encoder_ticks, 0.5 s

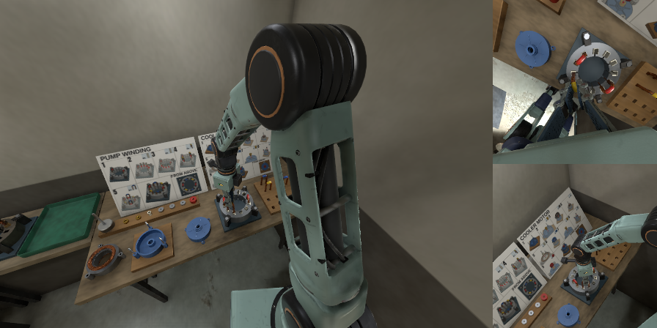R joints -22 23 3 117 -1 41 -39, 413 178 122, -1 1 -100, 90 -44 -1, 10. Torso joints 425. Base. Camera 4 131 696, 74 -4 -67, -5 -100 0
1797,2308,2080,3376,2039,2513,1608,10,425,0,0,2048

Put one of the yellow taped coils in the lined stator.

1796,2324,2080,3380,2038,2493,1609,7,425,0,0,2048
